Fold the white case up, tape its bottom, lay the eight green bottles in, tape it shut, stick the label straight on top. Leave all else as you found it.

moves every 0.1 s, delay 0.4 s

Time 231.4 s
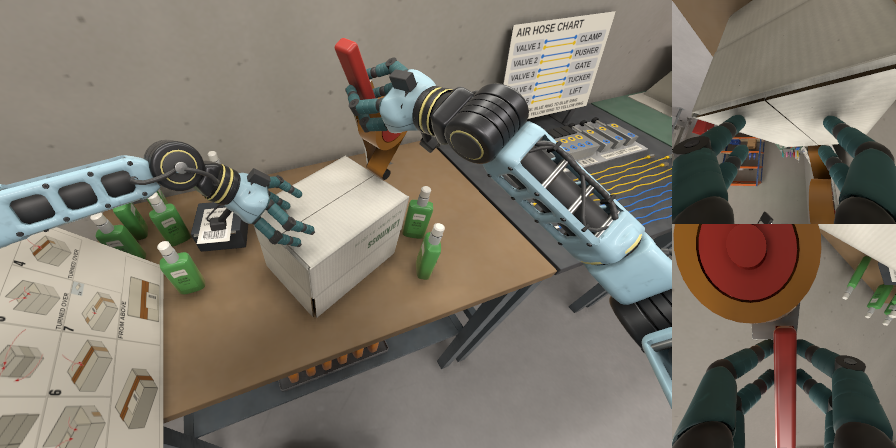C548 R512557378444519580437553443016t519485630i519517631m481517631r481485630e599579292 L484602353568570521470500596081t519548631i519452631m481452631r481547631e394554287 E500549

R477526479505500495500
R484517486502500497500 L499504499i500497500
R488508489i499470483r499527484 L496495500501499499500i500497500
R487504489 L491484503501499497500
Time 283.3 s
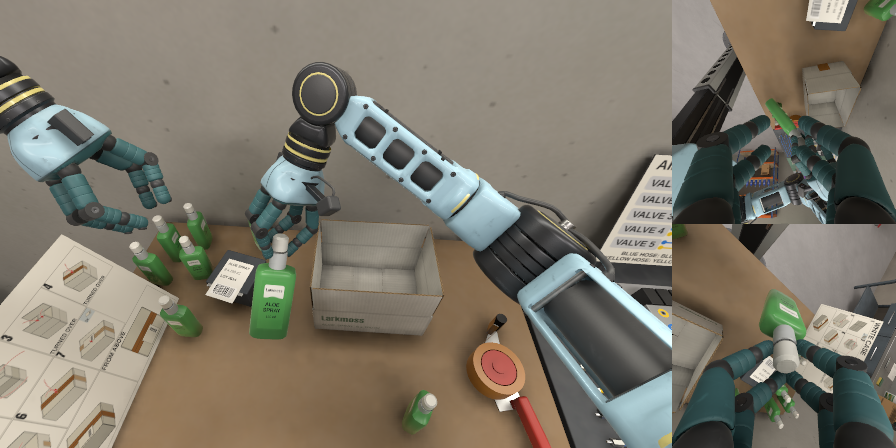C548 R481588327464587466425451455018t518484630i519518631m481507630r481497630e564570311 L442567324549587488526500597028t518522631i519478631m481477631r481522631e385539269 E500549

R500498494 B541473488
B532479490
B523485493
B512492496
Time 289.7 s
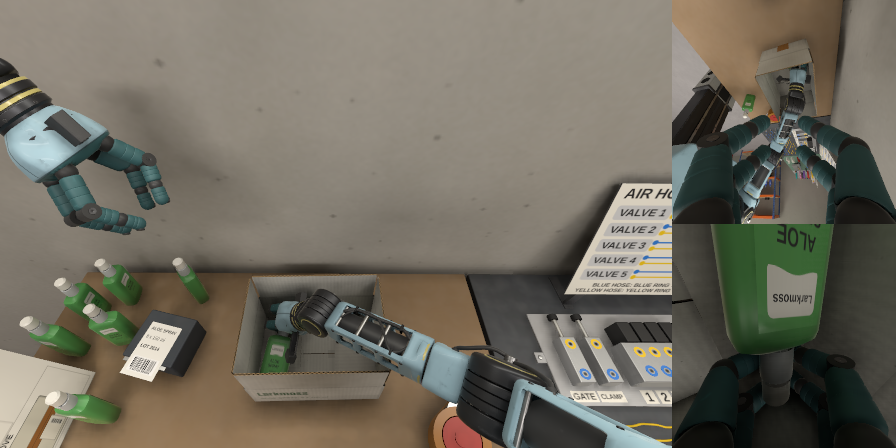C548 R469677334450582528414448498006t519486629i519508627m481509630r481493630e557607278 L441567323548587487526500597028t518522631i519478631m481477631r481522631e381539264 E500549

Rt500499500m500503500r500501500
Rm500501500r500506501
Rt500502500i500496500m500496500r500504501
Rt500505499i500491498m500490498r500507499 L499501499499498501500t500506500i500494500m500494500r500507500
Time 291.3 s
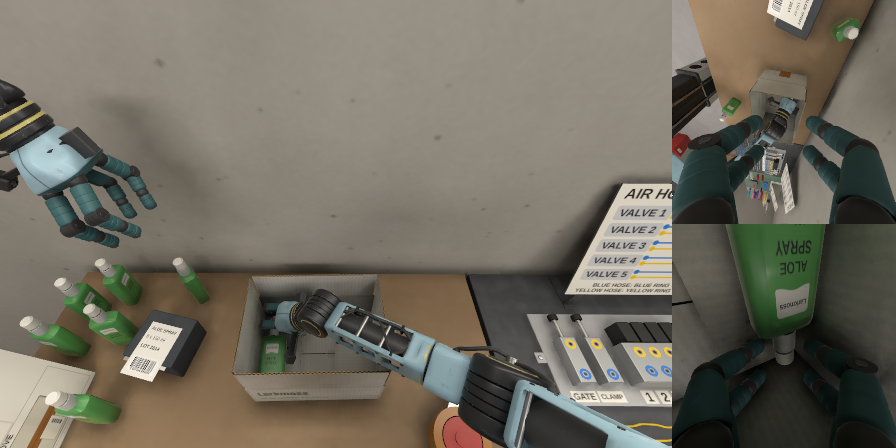C548 R469676334450582528414448498040t519472631i519528631m481527631r481472631e558608278 L431576328538592491487515598044t518530631i519470631m481470631r481530631e381541263 E500549

L482517506495480507500
R502498498 L481517506495479508500
R501497498 L479518507495478508500
R505484496 L473524511495471510500
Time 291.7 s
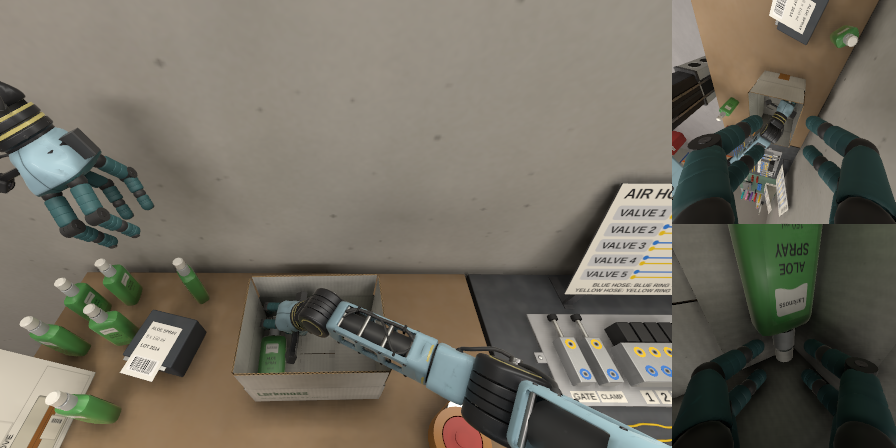C548 R470673333450582528414448498040t519472631i519528631m481527631r481472631e561608277 L428579329536593493477516596044t518530631i519470631m481470631r481530631e381541262 E500549

R510469494 L467530514494464512500
R512450493 L463535516495458514500
R510438494 L461536516496456514500
R506433497 L460537516498455514500
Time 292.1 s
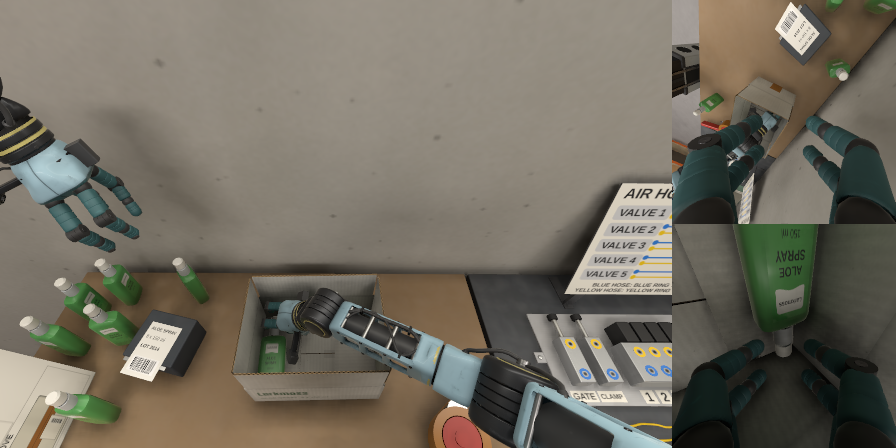C548 R471672333450582529414449498040t519472631i519528631m481527631r481472631e562608277 L421585332529596494452520586044t518530631i519470631m481470631r481530631e381542262 E500549

R502434498 L458537516499455513500e502503506
R500435499 L458538517501455513500e503502508
R500439499 L458537518503455512500e504502511
R501457499 L459537517505455512500e505503513
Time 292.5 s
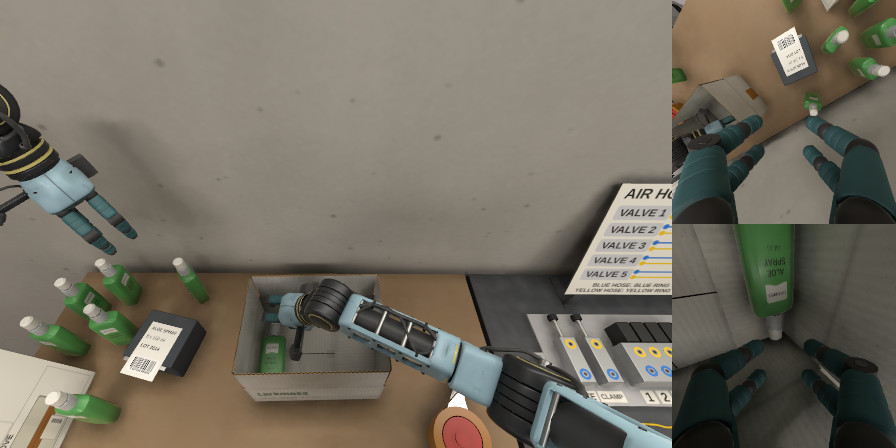C548 R474658331450582529414448498041t519472631i519528631m481528631r481472631e569608278 L409595337518598498419516557044t518530631i519470631m481470631r481530631e381544263 E500549

R501477499 L460537517507455511500
L461536516508455511500
L461536517510455510500
L461535516512455509500
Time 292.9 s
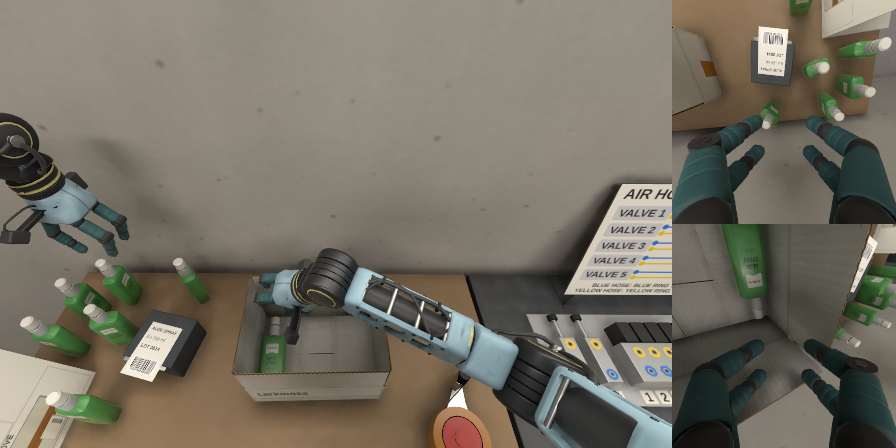C548 R474636331450582529414448498041t519472631i519528631m481528631r481472631e571604282 L394609343503600503400503507044t518530631i519470631m481470631r481530631e382545266 E500549

L462535516514455509500
L463534515515456508500
L466531514515459508500
L477521510512471506500
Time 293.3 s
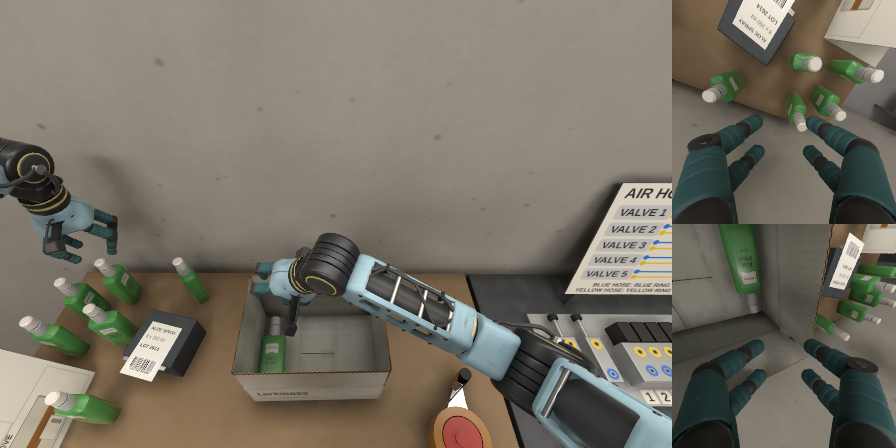C548 R474630331450582529414449498041t519472631i519528631m481528631r481472631e570603284 L378623350486599508415492448044t518530631i519470631m481470631r481530631e384548272 E500549

L489510505
hold
hold
hold
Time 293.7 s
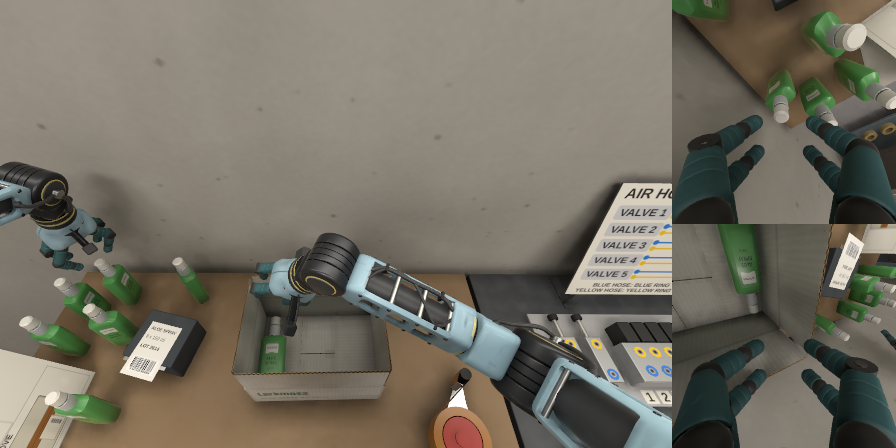C548 R474630330450582529414449498041t519472631i519528631m481528631r481472631e570603284 L364635355472595512452497412044t518530631i519470631m481470631r481530631e388552279 E500549

hold
hold
L503499500
hold
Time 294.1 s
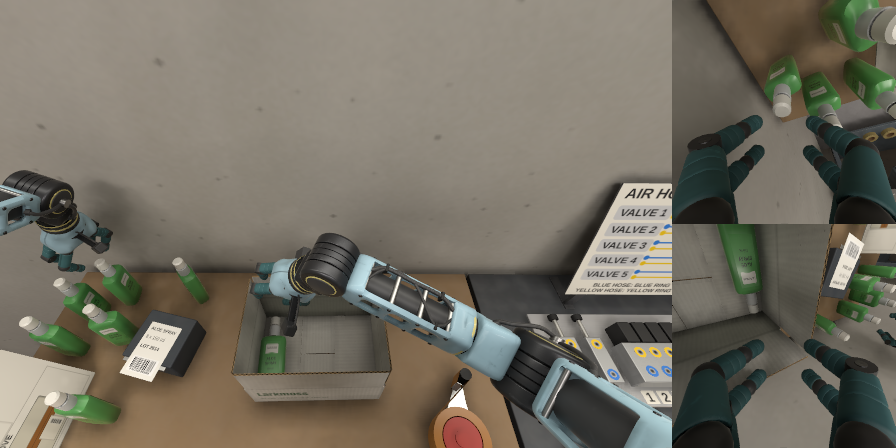C548 R474630330450582529414448498041t519472631i519528631m481528631r481472631e570603284 L362637356469594514459500409044t518530631i519470631m481470631r481530631e388553279 E500549

L503498499
hold
hold
hold
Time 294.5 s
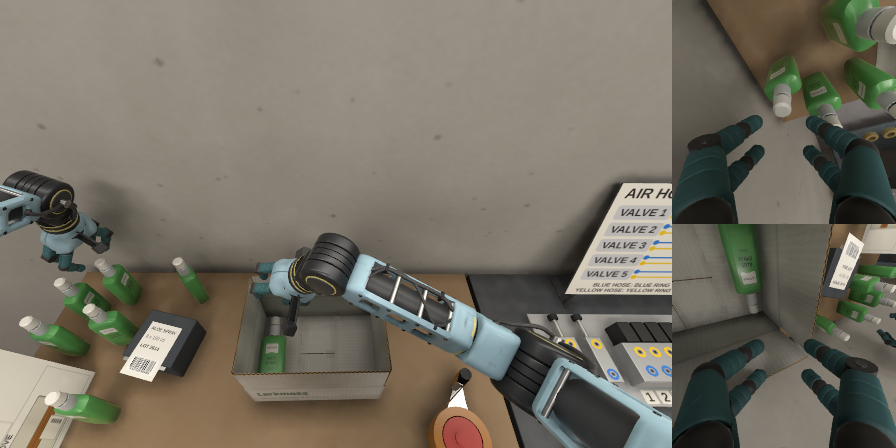C548 R474630330450582529414449498041t519472631i519528631m481528631r481472631e570603284 L363637357469594514459500409044t518530631i519470631m481470631r481530631e389553279 E500549

L501518500
L501534501
L501537500
L501525500
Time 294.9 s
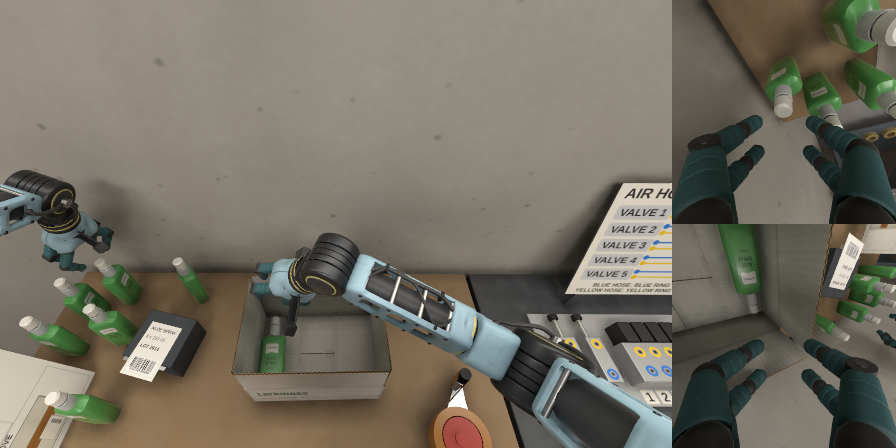C548 R474630330450582529414448498041t519472631i519528631m481528631r481472631e570603284 L363637357469594514459500409044t518530631i519470631m481470631r481530631e388553279 E500549

hold
L501503498
hold
hold
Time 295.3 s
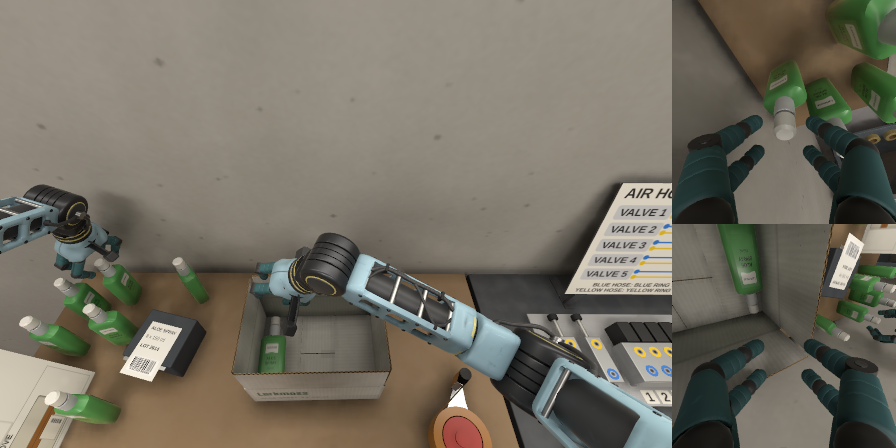C548 R474630330450582529414449498041t519472631i519528631m481528631r481472631e570603284 L363647357469594514459500409044t518530631i519470631m481470631r481530631e392558283 E500549

hold
L500499499t500495500i500505500m500505500r500495500
L499499498
Lt500495500i500505500m500505500r500495500
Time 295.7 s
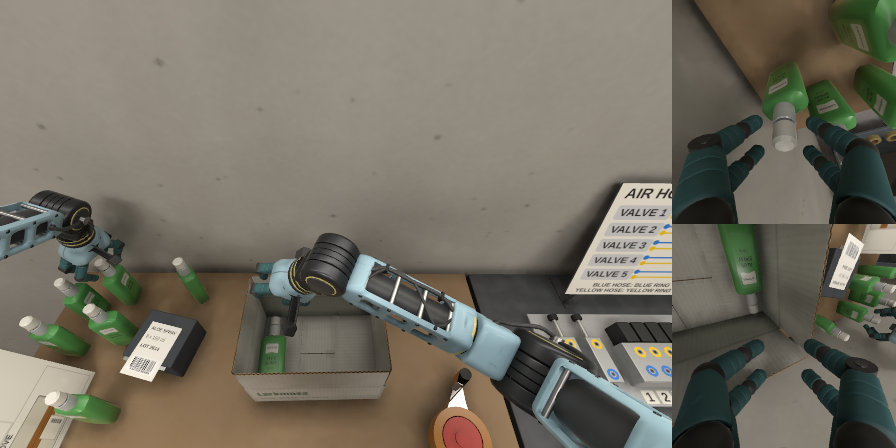C548 R474630330450582529414449498041t519472631i519528631m481528631r481472631e570603284 L363648357469594514459500409044t518530631i519470631m481470631r481530631e392559283 E500549

L500498498t500495500i500505500m500505500r500495500
Lt500495500i500505500m500505500r500495500
Lt500495500i500505500m500505500r500495500
Lt500495500i500505500m500505500r500495500
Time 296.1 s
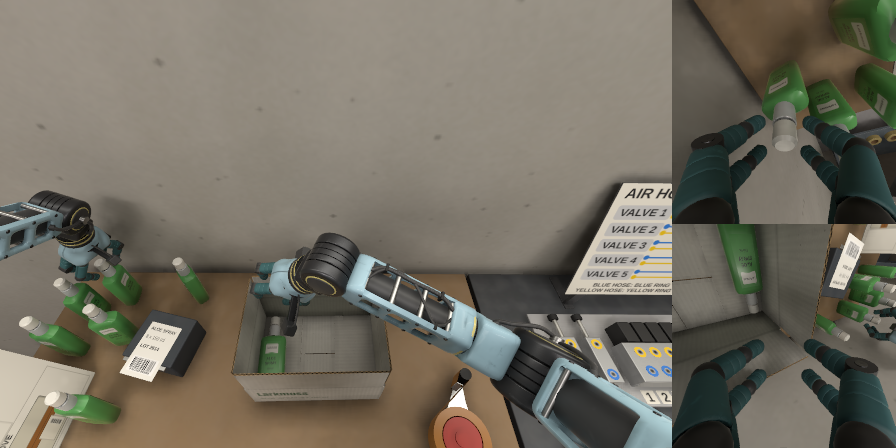C548 R474630330450582529414448498041t519472631i519528631m481528631r481472631e570603284 L362649357469594514459500409036t518526631i519474631m481474631r481526631e392559283 E500549

Lt500495500i500505500m500505500r500495500
Lt500495500i500505500m500505500r500495500
Lt500501500i500500499m500505500r500495500
Li500500499m500505500r500495500
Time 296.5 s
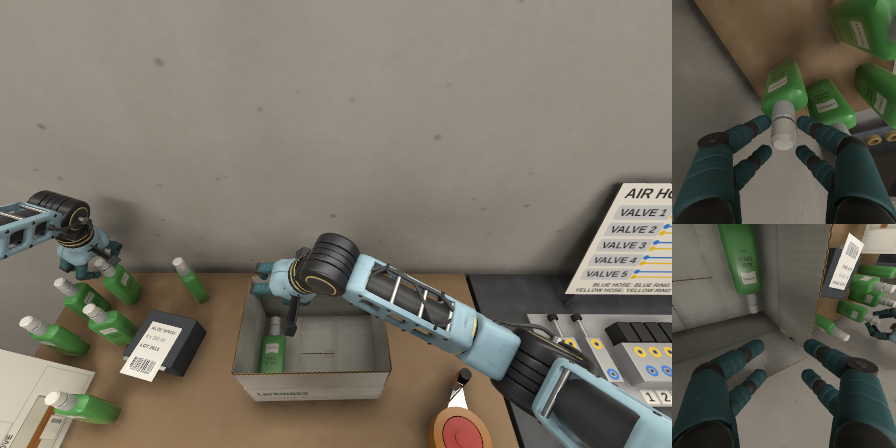C548 R474630330450582529414448498041t519472631i519528631m481528631r481472631e570603284 L362648357469594514459500409024t518519631i519480631m481480631r481520631e392559283 E500549

Lm500505500r500495500
Lm500505500r500495500
Lm500505500r500495500
Lt500499500m500505500r500495500
